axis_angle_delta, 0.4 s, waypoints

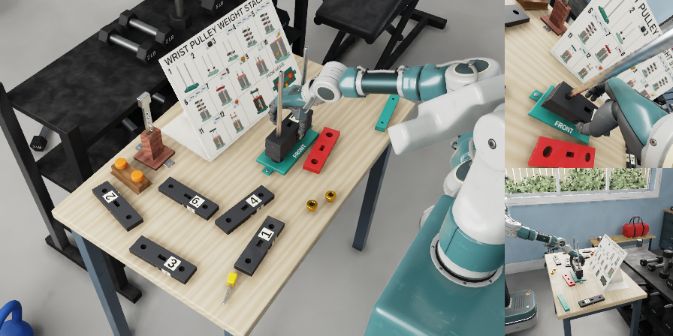R 576 -497 92, 1 -10 -99, 100 0 1, 57, tips 15 10 125, 24 82 126, 6 82 126, -10 40 63, -22 40 58. Base. Camera 52 427 1108, 38 -55 -75, -82 -57 0

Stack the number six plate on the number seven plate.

position: -0.2 0.0 1.2; thumb: 0.0 0.0 0.0; index: 0.0 0.0 0.0; middle: 0.0 -0.1 0.0; ring: 0.0 0.0 0.2; little: 0.0 0.0 0.1
base: 0.0 0.0 0.0
